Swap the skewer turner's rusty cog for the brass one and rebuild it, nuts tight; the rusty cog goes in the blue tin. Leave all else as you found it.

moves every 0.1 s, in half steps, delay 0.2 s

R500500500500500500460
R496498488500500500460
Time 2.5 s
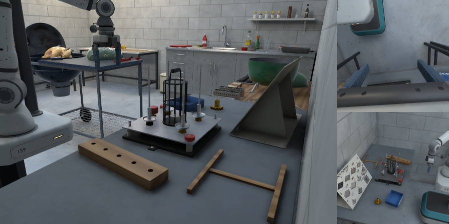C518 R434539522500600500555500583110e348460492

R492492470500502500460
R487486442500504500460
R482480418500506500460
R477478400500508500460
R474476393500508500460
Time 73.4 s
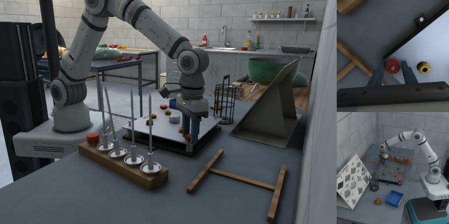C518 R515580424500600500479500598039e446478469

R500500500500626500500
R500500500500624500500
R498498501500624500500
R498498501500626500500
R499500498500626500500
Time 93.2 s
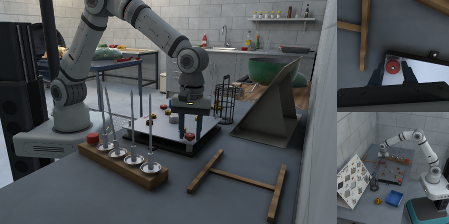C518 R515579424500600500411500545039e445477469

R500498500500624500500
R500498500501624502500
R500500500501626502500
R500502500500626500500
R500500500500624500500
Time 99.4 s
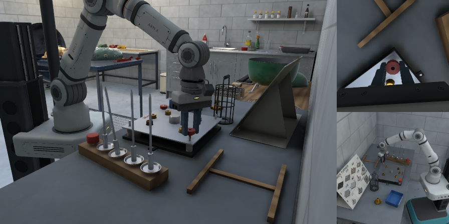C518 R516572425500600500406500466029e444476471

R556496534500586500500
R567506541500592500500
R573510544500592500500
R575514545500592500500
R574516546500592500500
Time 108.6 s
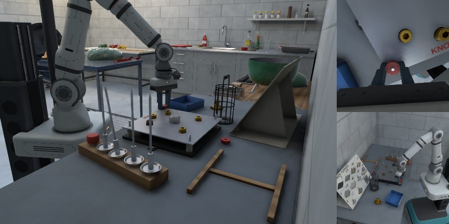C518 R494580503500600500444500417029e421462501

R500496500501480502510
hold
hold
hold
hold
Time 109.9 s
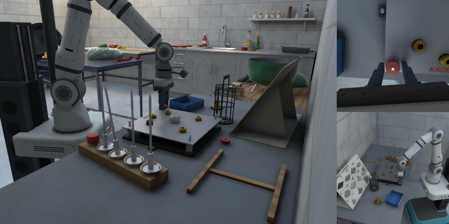C518 R494579503500600500464500407039e421462501

R500500500500506500500
R500500500500532500500
R500500500500564500500
R500500500498594501500
R500500500498614501500
R500500500500624500500
R500500500499626498500
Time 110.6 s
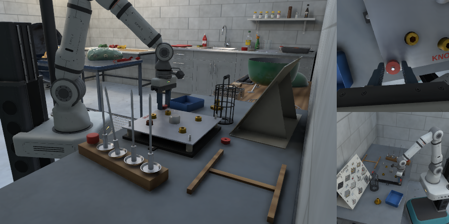C518 R494580503499600500416500445039e422462501

R500498500500624500500
R500500500500624500500
R500500500500624500500
R500500500498624501500
R500498500500626500500
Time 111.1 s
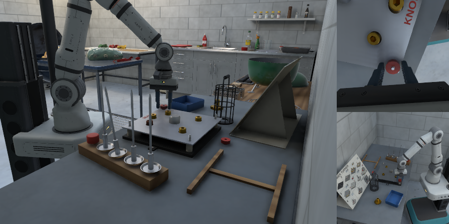C518 R494580503500600500414500551039e421462501

R500500500500626500500
R500500500500624500500
R500500500500624500500
R500500500500626500500
R498498501500626500500
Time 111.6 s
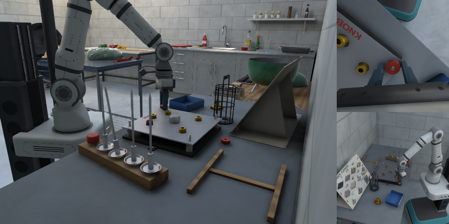C518 R494580503500600500497500600039e421462501

R500500500500624500500
R500500500500624500500
R500500500500624500500
R500498500500626500500
R500498500500626500500
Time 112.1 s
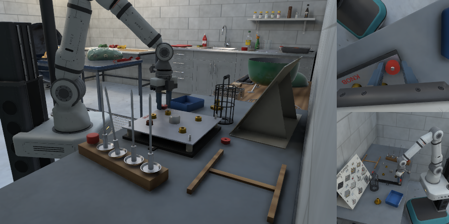C518 R494580503500600500589500546039e421462501

R500500500500624500500
R500500500500624500500
R500500500500622500500
R500500500500608500500
R500500500500586500500
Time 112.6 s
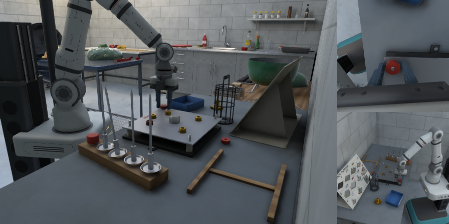C518 R494579503500600500574500432039e422462501

R500500500500550500500
R500498500499520498461
hold
hold
hold
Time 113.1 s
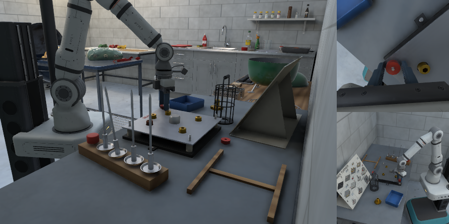C518 R494579503500600500540500408034e421462501

hold
hold
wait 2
R498500501501468502500
R498500501501432502500
R498500501501402502500
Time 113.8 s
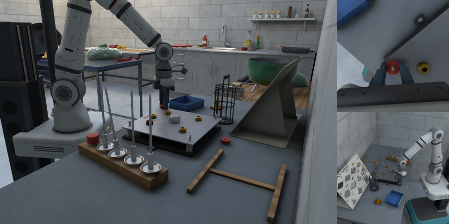C518 R494579503500600500547500412029e421462501

R500500500501386502500
R500500500500378500500
R500500500500374500500
R500500500500374500500
R500500500500376500500
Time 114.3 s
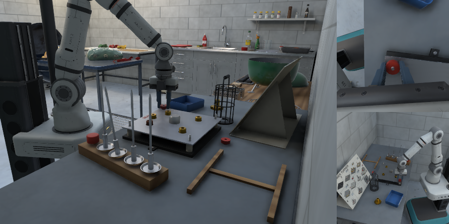C518 R494579503500600500600500492029e421462501

R500500500500376500500
R500500500500374500500
R500500500500374500500
R500500500500376500500
R501500502500376500500
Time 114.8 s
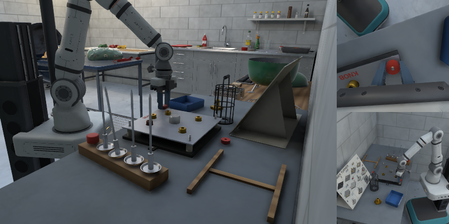C518 R494579503500600500551500586029e421462501

R501500502500374500500
R501500502500374500500
R501500502500374500500
R501500502500376500500
R501500502500376500500
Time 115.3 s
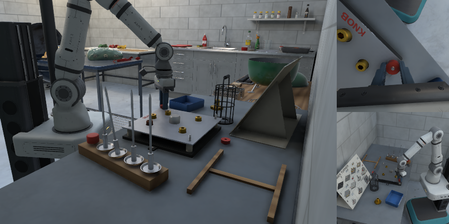C518 R494579503500600500436500577029e421462501

R501500502500374500500
R501500502500374500500
R501500502500376500500
R500500503500376500500
R500500503500374500500
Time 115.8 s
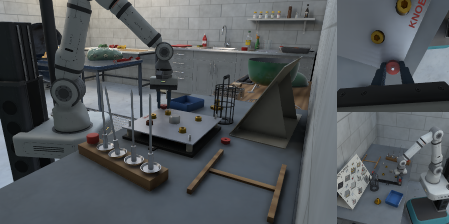C518 R494579502500600500401500487029e421462501

R500500503501376502500
R500500503501392502500
R500500503501414502500
R500500503501450502500
R498500501501480502510
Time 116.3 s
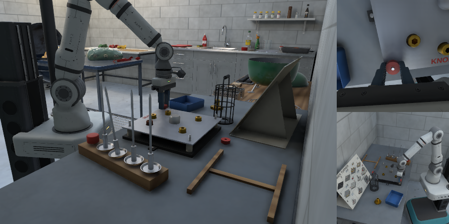C518 R494579503500600500456500410029e421462501

hold
hold
hold
hold
R500500500
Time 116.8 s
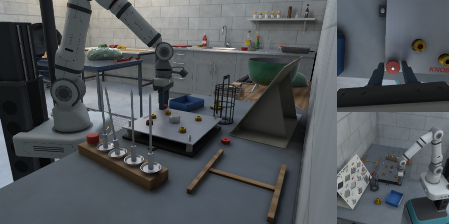C518 R494579503500600500464500407039e421462501

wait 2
R500500500500532500500
R500500500500568500500
R500500500500598500500
R500500500500614500500
R500498500500622500500
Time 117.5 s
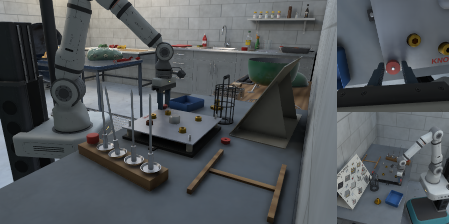C518 R494579503500600500423500437039e421462501

R500498500498624501500
R500500500498626501500
R500500500500626500500
R500500500500624500500
R500500500500624500500
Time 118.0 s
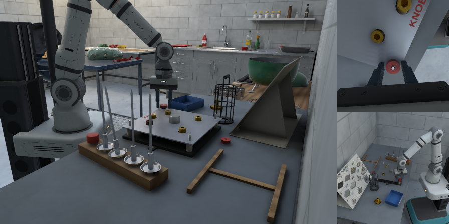C518 R494579503500600500405500531039e421462501

R500500500498624501500
R500500500498626501500
R500500500500626500500
R500500500500624500500
R500498500500624500500
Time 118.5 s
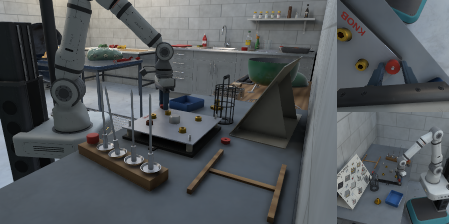C518 R494579503500600500498500600039e421462501

R500498500500624500500
R500500500500626500500
R500500500500626500500
R500500500500624500500
R500500500500624500500
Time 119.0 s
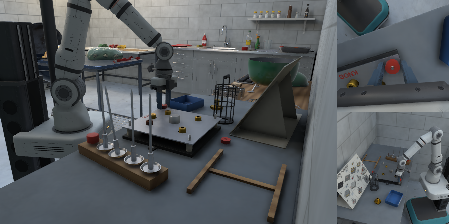C518 R494579503500600500589500546039e421462501

R498500501500626500500
R500500500500626500500
R500500500500624500500
R500500500500622500500
R500500500498608501500
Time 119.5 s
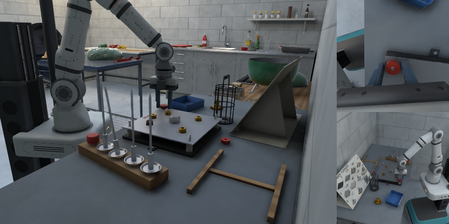C518 R494579503500600500580500441039e421462501

R500498500498586501500
R500498500500550500500
R500500500500520500461
hold
R500500500
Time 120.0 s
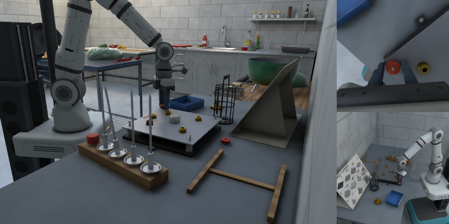C518 R494579503500600500540500408039e421462501

hold
hold
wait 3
R498498501500466500500
R498498501502432499500
R498498501502402499500
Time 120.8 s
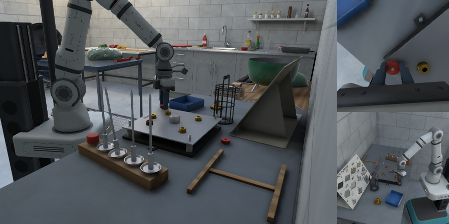C518 R494579503499600500542500409029e421462501

R500498500502386499500
R500498500502376499500
R500498500502376499500
R500498500503374500500
R500498500501374502500
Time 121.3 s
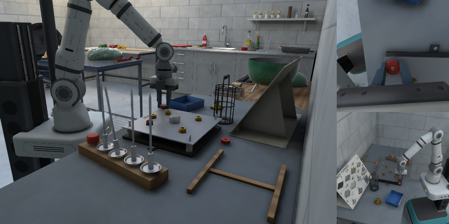C518 R494579503500600499600500492029e421462501

R500498500501376502500
R500498500501376502500
R502498499501374502500
R502498499501374502500
R503498500501376502500
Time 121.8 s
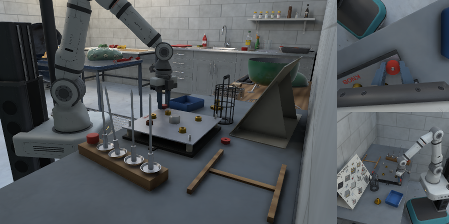C518 R494579503500600500560500580029e421462501

R503498500500376500500
R503498500500374500500
R501498502500374500500
R501498502500376500500
R501498502500376500500
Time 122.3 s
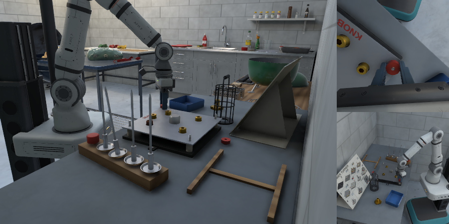C518 R494579503500600500454500589029e421462501

R501498502500374500500
R501498502500374500500
R500498503500376500500
R500498503500376500500
R500498503500374500500
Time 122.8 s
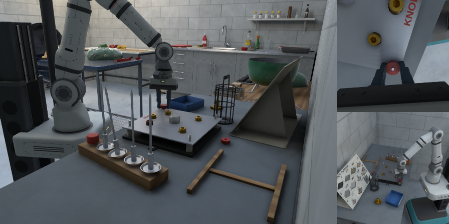C518 R494579502500600500400500498029e421462501

R500498503500378500500
R500498503500392500500
R500498503500414500500
R500498503500448500500
R498498501500480500510
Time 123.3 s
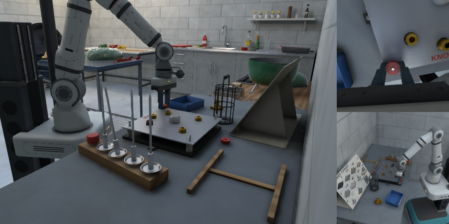C518 R494579503500600500450500413029e421462501

hold
hold
hold
hold
hold
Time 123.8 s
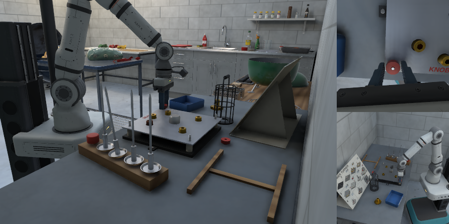C518 R494579503500600500464500407039e421462501

R500500500500532500500
R500500500500568500500
R500500500500598500500
R500500500500614500500
R500500500500622500500
R500500500500624500500
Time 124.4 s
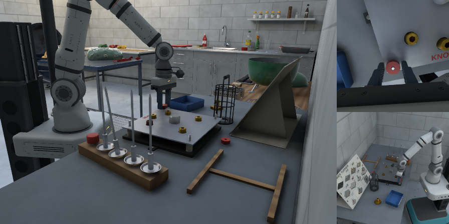C518 R494579503500600500423500437039e421462501

R500498500500624500500
R500498500500626500500
R500500500500626500500
R500500500500624500500
R500500500500624500500
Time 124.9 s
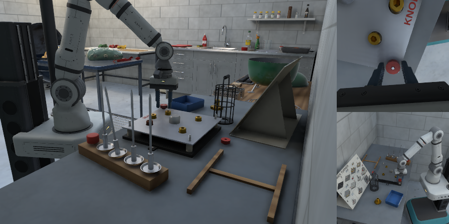C518 R494579503500600500414500552039e421462501

R500500500500626500500
R500500500500626500500
R500500500500624500500
R498498501500624500500
R498500501500624500500
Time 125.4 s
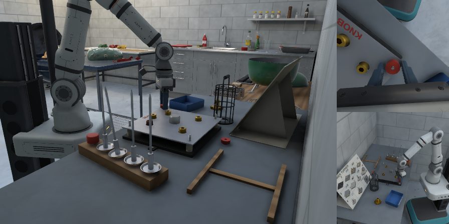C518 R494579503500600500509500600039e421462501

R500500500500624500500
R500500500500626500500
R500498500500626500500
R500500500500624500500
R500500500500624500500
